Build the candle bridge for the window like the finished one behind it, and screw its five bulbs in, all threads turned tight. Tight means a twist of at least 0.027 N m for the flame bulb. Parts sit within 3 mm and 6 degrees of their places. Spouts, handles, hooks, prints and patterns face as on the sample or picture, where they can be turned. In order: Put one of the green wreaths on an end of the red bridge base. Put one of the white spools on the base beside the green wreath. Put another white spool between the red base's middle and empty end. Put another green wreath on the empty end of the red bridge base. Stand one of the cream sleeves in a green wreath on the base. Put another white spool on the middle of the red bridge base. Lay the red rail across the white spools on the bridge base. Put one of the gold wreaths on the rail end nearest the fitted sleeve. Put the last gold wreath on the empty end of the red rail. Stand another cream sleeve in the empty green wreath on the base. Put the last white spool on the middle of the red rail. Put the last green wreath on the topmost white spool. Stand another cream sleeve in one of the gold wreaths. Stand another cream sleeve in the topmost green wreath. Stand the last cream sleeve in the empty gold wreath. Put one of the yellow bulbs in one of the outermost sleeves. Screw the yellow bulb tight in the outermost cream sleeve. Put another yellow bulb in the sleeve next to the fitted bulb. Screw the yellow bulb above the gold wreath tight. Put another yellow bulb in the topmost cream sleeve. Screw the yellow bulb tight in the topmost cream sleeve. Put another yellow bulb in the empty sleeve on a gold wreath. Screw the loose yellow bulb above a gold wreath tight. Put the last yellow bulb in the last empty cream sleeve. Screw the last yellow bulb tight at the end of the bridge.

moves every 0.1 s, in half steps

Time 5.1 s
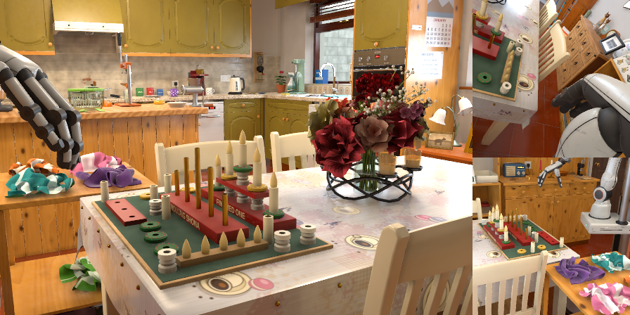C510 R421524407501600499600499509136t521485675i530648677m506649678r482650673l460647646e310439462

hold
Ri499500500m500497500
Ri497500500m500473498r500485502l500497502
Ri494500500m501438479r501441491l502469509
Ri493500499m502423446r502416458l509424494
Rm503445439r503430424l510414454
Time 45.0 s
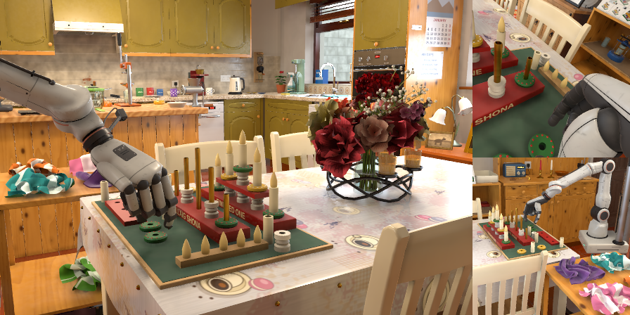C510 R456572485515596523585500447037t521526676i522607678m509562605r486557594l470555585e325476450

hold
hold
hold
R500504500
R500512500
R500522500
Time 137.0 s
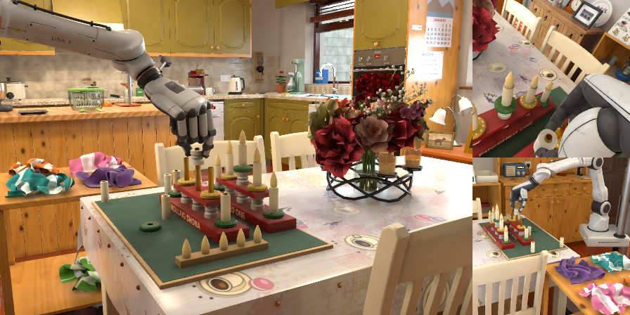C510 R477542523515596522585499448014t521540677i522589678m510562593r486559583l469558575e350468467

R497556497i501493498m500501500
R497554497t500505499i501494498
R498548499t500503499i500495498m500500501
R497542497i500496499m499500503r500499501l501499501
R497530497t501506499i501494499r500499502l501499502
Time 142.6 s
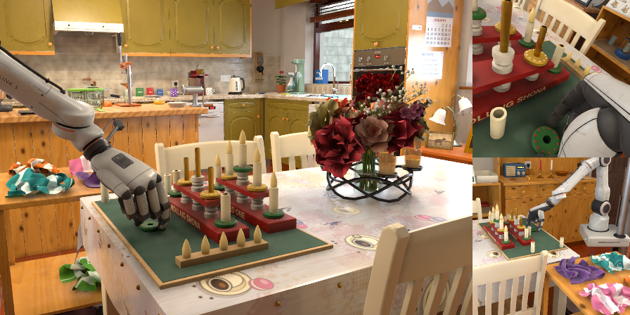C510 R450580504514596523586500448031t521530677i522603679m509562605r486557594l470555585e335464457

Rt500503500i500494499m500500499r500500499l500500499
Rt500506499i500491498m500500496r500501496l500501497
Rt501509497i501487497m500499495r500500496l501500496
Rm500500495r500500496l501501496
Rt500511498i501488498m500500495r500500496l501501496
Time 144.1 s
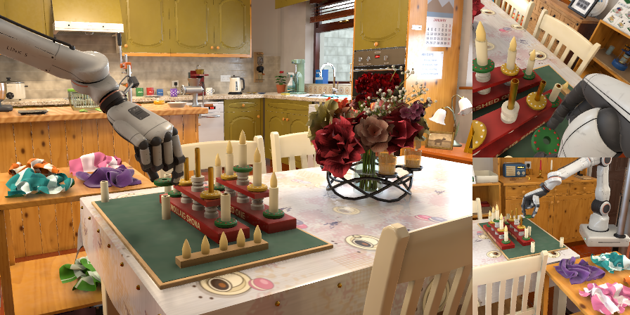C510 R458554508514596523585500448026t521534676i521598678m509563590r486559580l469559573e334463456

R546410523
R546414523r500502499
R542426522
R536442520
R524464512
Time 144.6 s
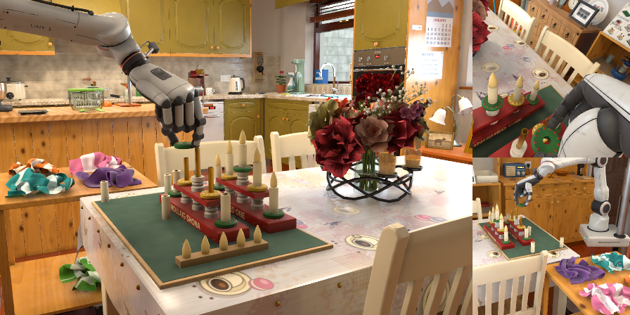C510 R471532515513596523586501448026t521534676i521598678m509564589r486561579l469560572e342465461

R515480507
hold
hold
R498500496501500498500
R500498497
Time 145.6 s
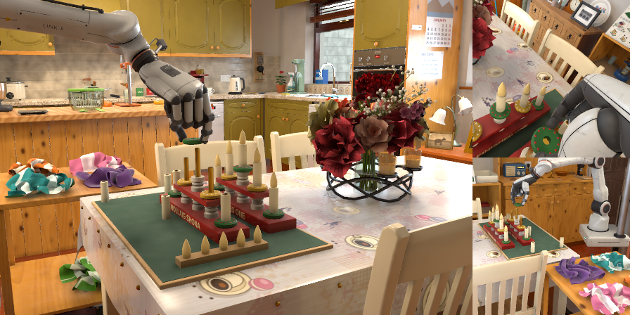C510 R475531520514596524586501448026t521534676i522598678m509564589r486561579l469560572e347467464

R513506519502500501500
R507510511
R502510504
R498510499
R498508496
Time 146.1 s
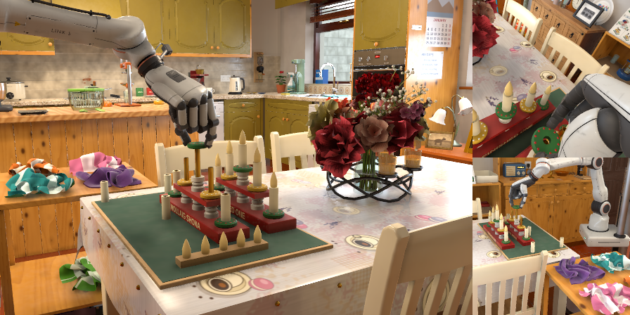C510 R477534523513596524586502448026t520534676i522598678m509564589r486561579l469560572e350468466

R498510496
R498518499
R498528499
R497542497
R497550497
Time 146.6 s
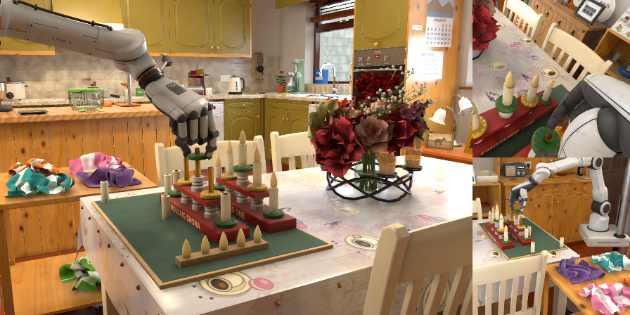C510 R477541523513596524586502448026t520534677i522598678m509564589r486561579l469560572e351468466

R497552497
R498548499
R500534497
R498518496
R497504497
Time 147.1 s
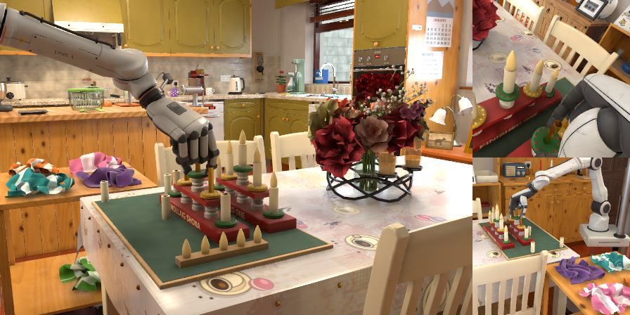C510 R477552523513596525586502448026t520534677i522598678m509564589r486561579l469560572e352469467

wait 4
Rt502512498
hold
Rt502511498i501490498
Rt500505499i500496499
Rt499500500i500501500
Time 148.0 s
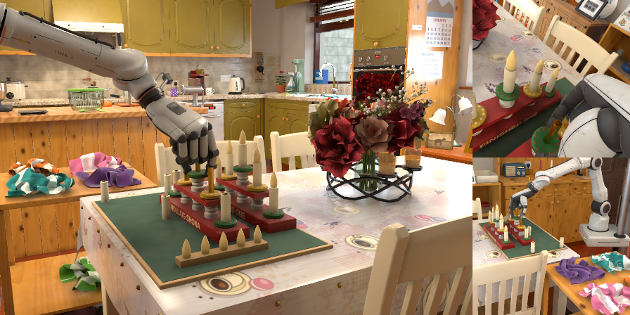C510 R477552523513596525586502448027t521534677i521599678m509564589r486561579l469560572e352469467

Rt499499500
R500498497t499498500i500501500
Rt500498500i500502500
Rt500496500i500504500
Rt500493500i500508500m500498507r500497504l501497504
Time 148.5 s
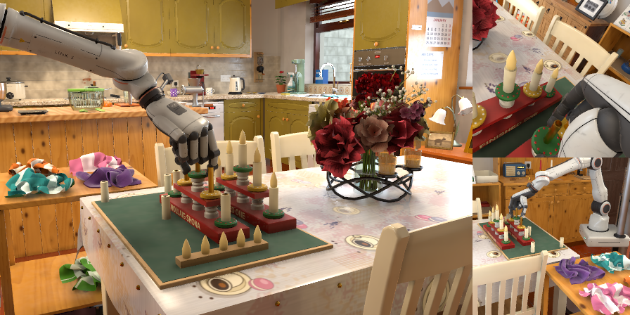C510 R477552523513596525586502448031t520531677i521602678m509564589r486561579l469560572e352469467

Rt501494500i500506500m500497510r500498504l500498504
Rm500498512r500497509l501497508
Rt501499500m499500509r500499506l501499504
Rm499501506
Rr500500503l500500502
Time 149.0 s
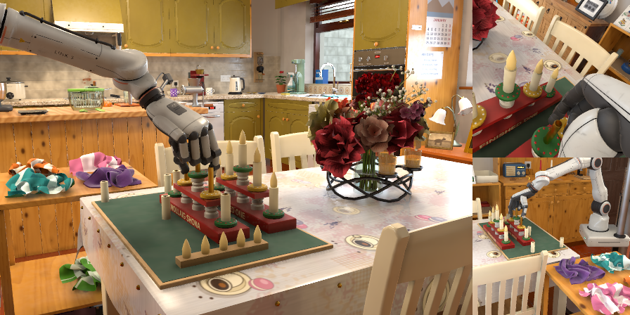C510 R477552523513596525586502448039t522525677i521608678m508562604r486558589l469556580e352469467

Rm500500502
Rr500500503l500500502
R498488499r500500503l501500502
R498476499l501500502
R496452499r500499502l501500502
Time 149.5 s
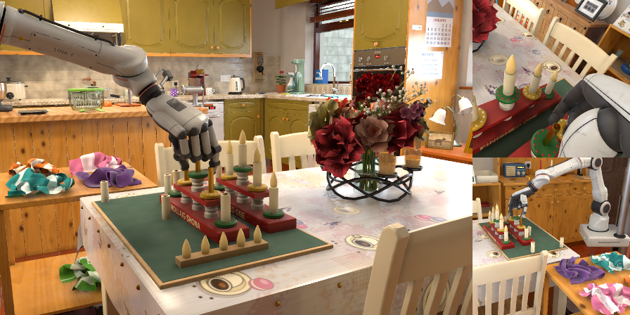C510 R477550523513596525586502448039t522525677i522608678m509562605r486558593l470556583e352469467

R494428500499500502500
R484416507497500503500
R469416518495500503500
R450432528493500502500
R434450538492500503500
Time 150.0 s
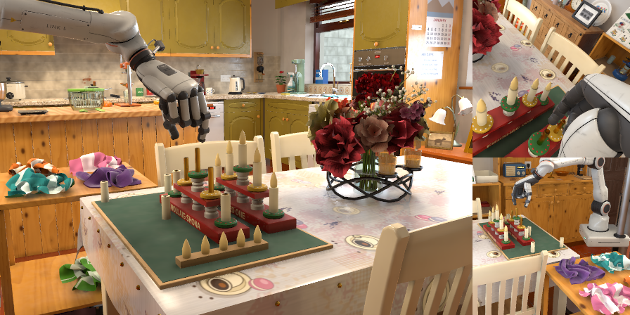C510 R469529528511597521585501448039t522525677i522608678m509562605r486557594l470556584e348467467

R421472546493500505500
R416494549493498505500
R412510551492498506500
R412520548492500506500
R412530548493500505500
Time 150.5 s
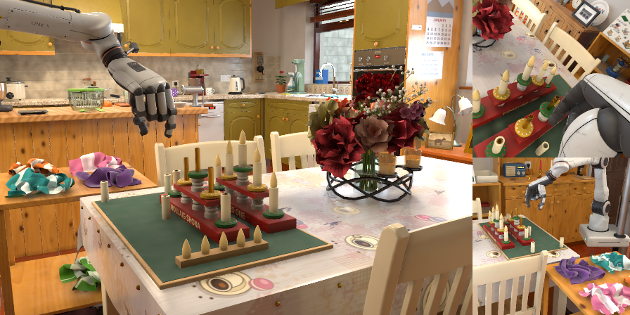C510 R446530541508599514585500448039t522525677i522608678m509562605r486557594l470556584e341466468

R413536550493500505500
R414542548492500506500
R419546546492498506500
R420550545493498505500
R424550543495500506500
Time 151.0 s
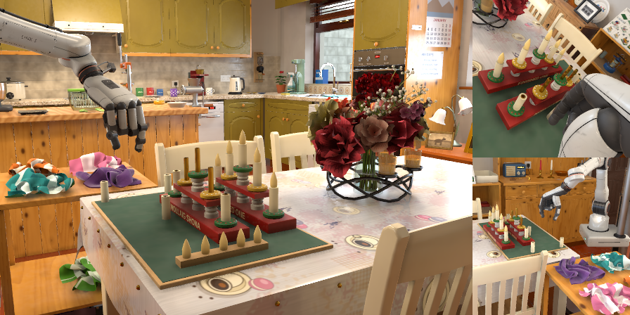C510 R424542554505600507585500448039t522525677i522608678m509562605r486557594l470556584e338467473

R425554541495500506500
R427558543493500505500
R435558536493500505500
R447556528495498506500
R463544519496498505500
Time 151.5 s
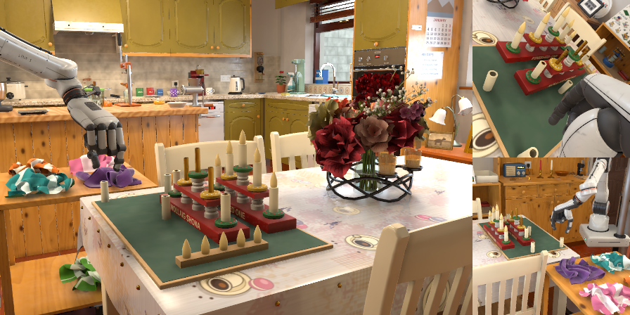C510 R407556564502600502585499448039t522525677i522608678m509562605r486557594l470556584e338470483

R481530510497500503500
R492518503
hold
hold
hold
hold
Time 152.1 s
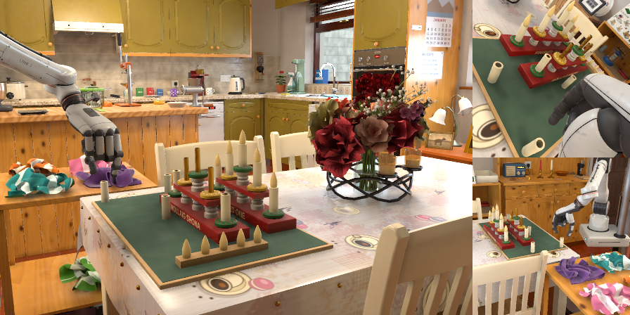C510 R405561566500600500585500448039t522525677i522608678m509562605r486557594l470556584e338471485

R500510497t500502500i500498500
R500522497t500506500i500494500
R500532497
R500534500t500505500i500494500
R498528499t500504500i500495500
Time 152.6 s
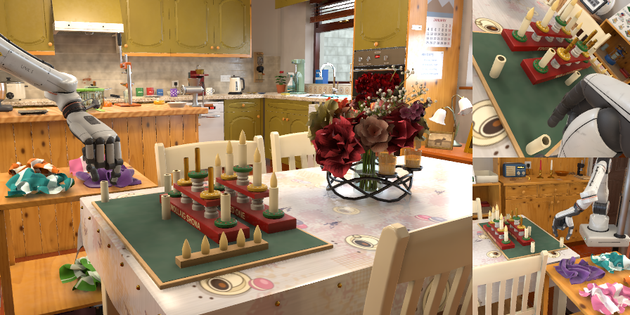C510 R405568566500600500585500448030t522531677i522602678m509562605r486557594l470556584e339472487

R498518499t500504500
R500506497500500500500i500496499m500500499r500500499
Rt500501500i499498500m500501500r499500500
Rt500502499i500497499m500501500
Rt500506499i500493499m500500498r500501497l500500498
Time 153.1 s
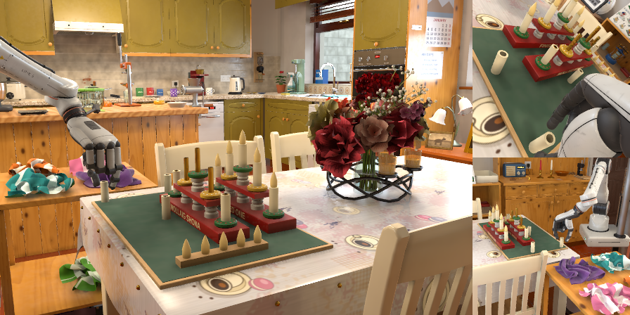C510 R405570566500600500585500448024t522534676i522598678m509562605r486557594l470556584e339472488

Rt500502500i500497500m500500501r501500500l500499500
R498500499t500506501i500494501r500500501
Rt500509501i500491501
Rt500511500i501490500
Rt499505500i500493500
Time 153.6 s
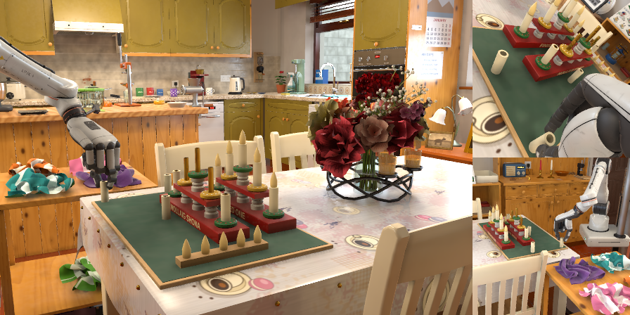C510 R405570566500600500585500448007t522546677i522586679m509562606r486557594l470555584e339472488

Rt500500499i500498499
Rt501505498i501493497m500500498r500500498l501501499
Rt502512497i502488496m500499495r500500496l501501496
R500496497t502516496i502486496r500500496
R503486497m500500495r500500496l501501496
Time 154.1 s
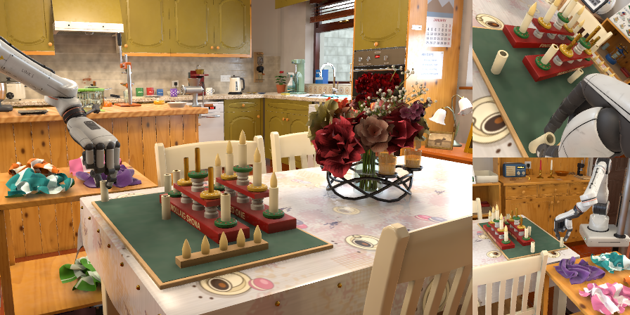C510 R405570566500600500585500448005t522547676i523584678m509561601r486557590l470556581e339472488

R507472495m500500495r500500496l501501496
R524454487r500501496
R545440478m500500496r500501496l500501497
R566434469m500500496r500501496l500501497
R574436466
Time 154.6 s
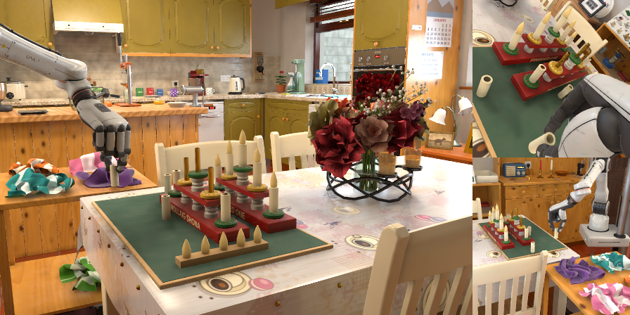C510 R414558561500600500585500448005t521547676i523584678m509562595r486558584l470558576e340471483

R579438462500500500500m500500496r500501496l500501497
R581440461
R582444459m500501496r499502498l500501498
R582444459
R585446459m500502498r499502499
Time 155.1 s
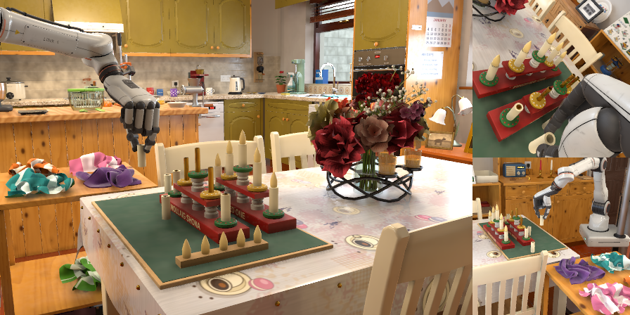C510 R436541551499600500585501448006t521547676i523584678m509563590r486559580l469559573e346471480

R585450459
R586454458
R586458458
R576468463
R565480466
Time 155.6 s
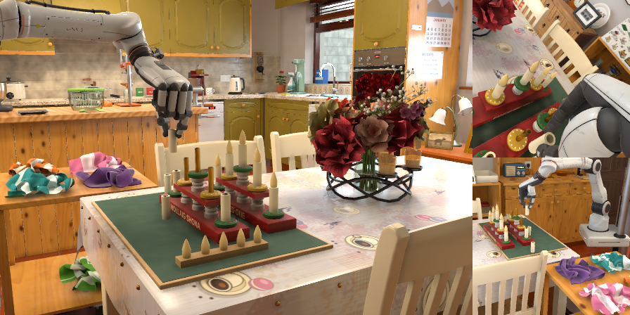C510 R461529539499600500585501448006t521547676i523584678m509564589r485560580l469559572e356474481

R542496478
R522506487
R507508495
hold
hold
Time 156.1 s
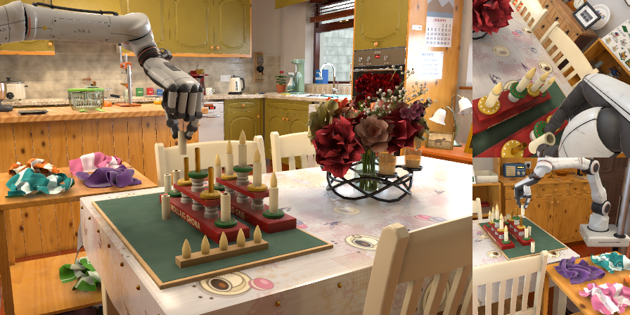C510 R466531536500600500585500448006t521547676i523584678m509564589r485560580l469559572e359475481

hold
R502498507500500500500
R507500516499500502500
R507506516
R505510510497500500500
